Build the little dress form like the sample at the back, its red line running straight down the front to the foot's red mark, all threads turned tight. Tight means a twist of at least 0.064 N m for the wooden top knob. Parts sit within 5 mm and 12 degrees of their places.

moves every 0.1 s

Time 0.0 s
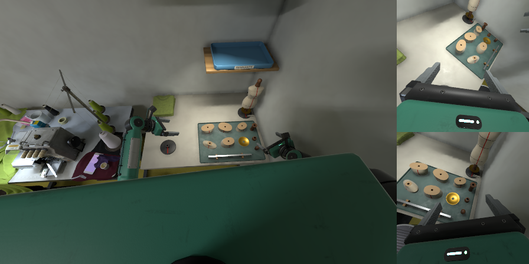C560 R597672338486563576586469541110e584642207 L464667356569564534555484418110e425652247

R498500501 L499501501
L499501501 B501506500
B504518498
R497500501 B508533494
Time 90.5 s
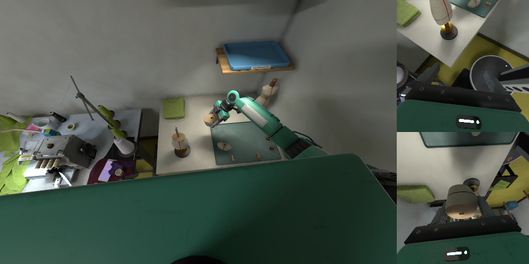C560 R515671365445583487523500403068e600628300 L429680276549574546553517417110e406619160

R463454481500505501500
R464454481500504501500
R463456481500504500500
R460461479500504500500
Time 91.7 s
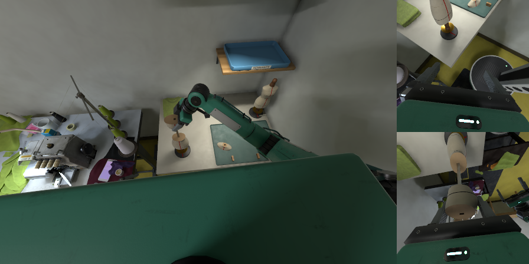C560 R468640341442582495509501400068e574632308 L430680276549574546553517417110e407619160

hold
hold
hold
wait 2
R498502499
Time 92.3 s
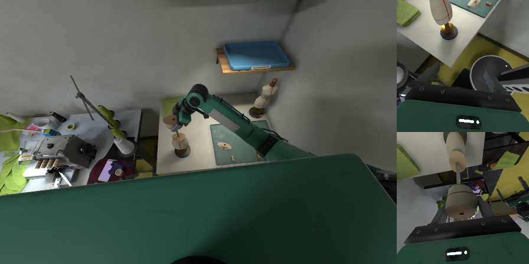C560 R468640341442582495509501400068e573632307 L430680276549574546553517417110e407619160

hold
hold
hold
R499502499
R499504499
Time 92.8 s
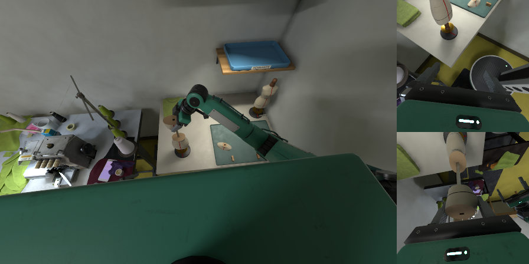C560 R467641341442582495509501400068e573632307 L430680276549574546553517417110e407619160

R499506499
R499506499
R499506499
R499506499
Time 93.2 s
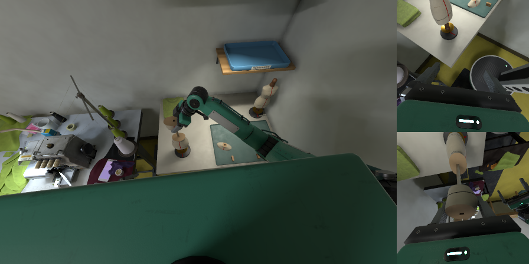C560 R467644341442582495509501400068e573633306 L430680276549574546553517417110e407619160

R499506499
R499505499
R499505499
R499506499
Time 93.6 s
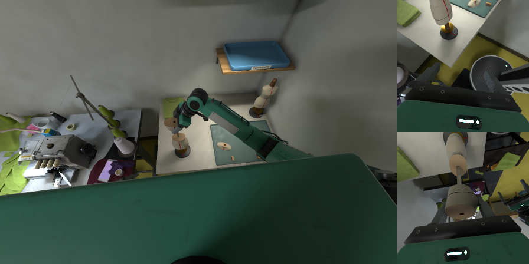C560 R467646341442582495509501400068e574634306 L430680276549574546553517417110e407619160

R499506499
R499506499
R499506499
R499506499
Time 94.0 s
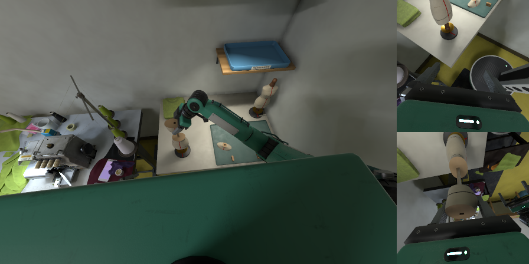C560 R467648341442582495509501400068e574634305 L430680276549574546553517417110e407619160

R499506499
R499506499
R499505499
hold
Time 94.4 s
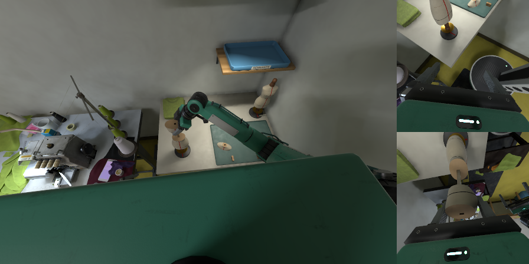C560 R467651341442582495509501400068e574635304 L430680276549574546553517417110e407619160

hold
hold
R499506498
R499514498
R499523498
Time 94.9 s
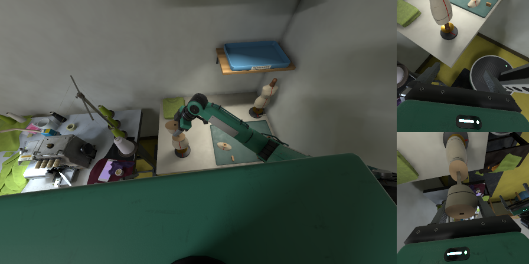C560 R467652341442582495509501400068e575635303 L430680276549574546553517417110e407619160

R500529499501500499500
R500532499
R499531498
R499524498
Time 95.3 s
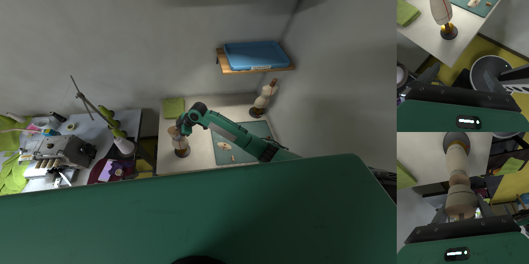C560 R468667341443582496509501400068e576638299 L430680276549574546553517417110e407619160

R499517498
R499512499
R499507499
R499504499
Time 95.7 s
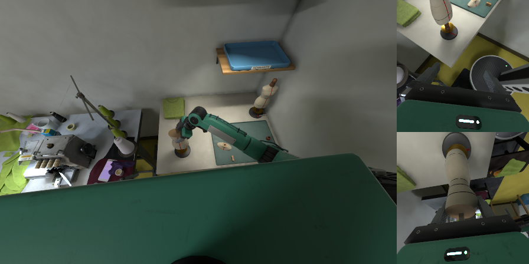C560 R468672341443582496509501400068e576639297 L430680276549574546553517417110e407619160

hold
hold
R499500499500501500520
hold
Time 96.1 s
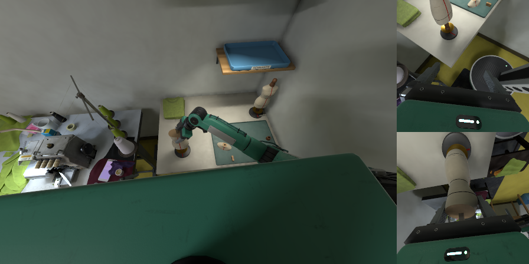C560 R468672341443582496508501400082e576639297 L430680277549574546553517417110e407619160

R499499499
R500499499
R506498500
R514497500
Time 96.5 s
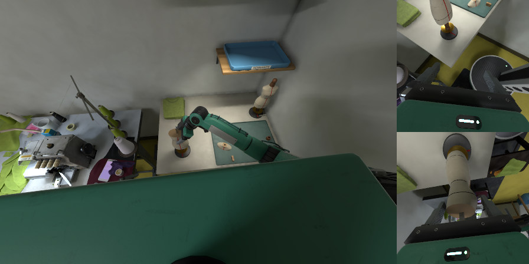C560 R470671341443582496508501400088e577639297 L430680277549574546553517417110e407619160

R524495500
R533494500
R542498502500502500500
R549506503500504500500
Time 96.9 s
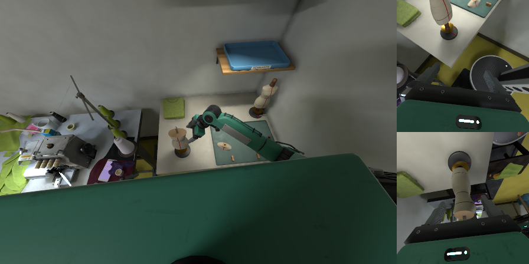C560 R487670342443582498506501400088e590637294 L430680276549574546553517417110e407619160

R551518503500507500500
R550528504500509499500e541495469
R549532504499510499500
R548533504499511500500
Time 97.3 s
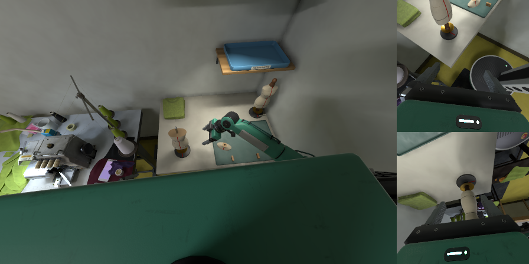C560 R509682344443582505492500400088e606635283 L429680277549574546553517417110e407619160

R548533505500511500500
R548533504500510499500
R547534504500510499500
R545535504500510500500
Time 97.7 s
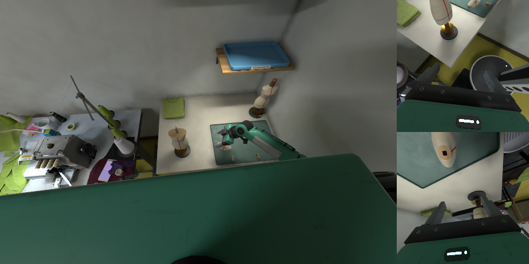C560 R528695347445583512478500402088e616632272 L429680277549574546553517417110e406619160

R538537503500509500500
R530538502500507499500
R522536501
R515532500500501500500
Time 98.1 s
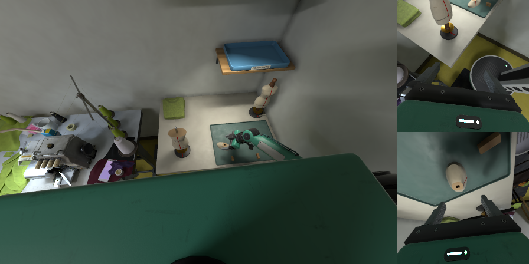C560 R544713348447583518469500405088e618632267 L429680277549574546553517417110e406619160

R509524500
R505515499
R501507499
hold
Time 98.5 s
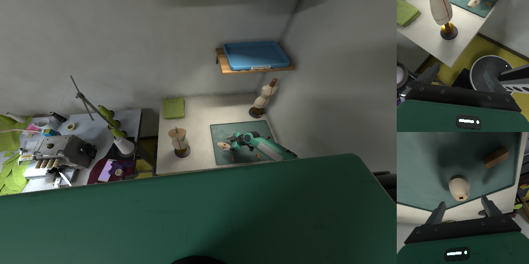C560 R546719348447583518468500405088e617633267 L429680277549574546553517417110e406619160

R499500499
hold
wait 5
R497504501500500500492
R494510502
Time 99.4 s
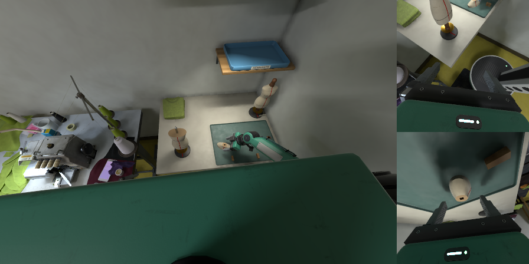C560 R545720349447583518468500405080e616633268 L429680277549574546553517417110e406619160

R493515502
R493518502
R494515501
R496510500
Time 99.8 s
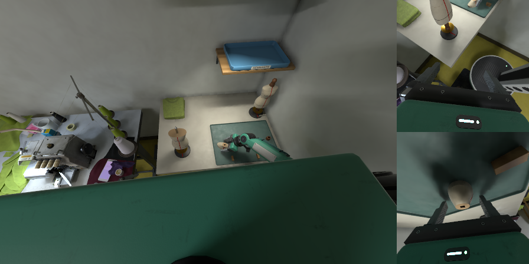C560 R543726350447583517469500405080e611636269 L429680277549574546553517417110e406619160

R498505499
hold
R499500499
hold
R499500499500500500460
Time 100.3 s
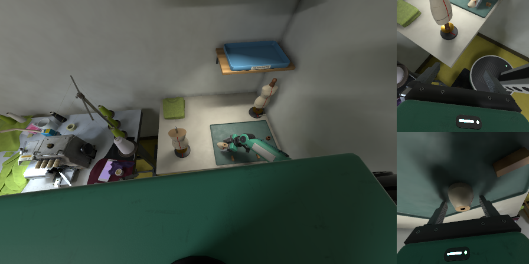C560 R543728350447583518468500405080e610637270 L429680277549574546553517417110e406619160

R499500499500500500460
R499499499500500500460
R499499499500500500460
R499499499500500500490
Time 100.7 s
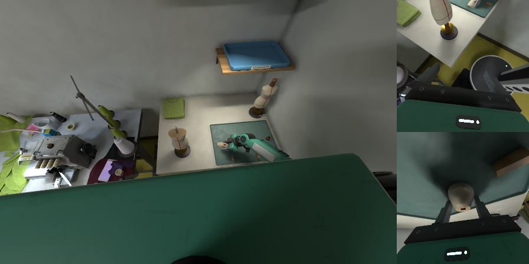C560 R543727350447583518468500405055e610637270 L429680277549574546553517417110e406619160

R499493499500500499490
R499484499500500499490
R499474498
R497464498
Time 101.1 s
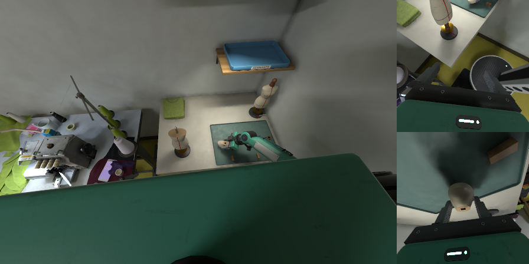C560 R543718350447583518468500405055e614635269 L429680277549574546553517417110e406619160

R492457498500498500500
R485451497500496500500
R477450496500495501500
R470451495500493501500e504494509
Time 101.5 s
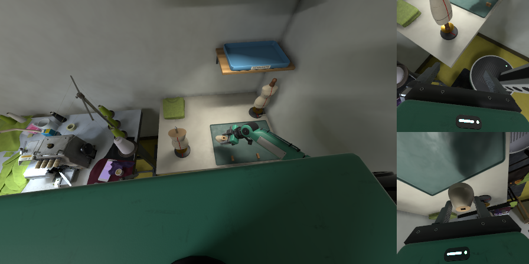C560 R536697349446583515474500403055e620630271 L429680277549574546553517417110e406619160

R464453495500492500500
R462453495500492500500
R462454494500493500500
R463454495500493500500
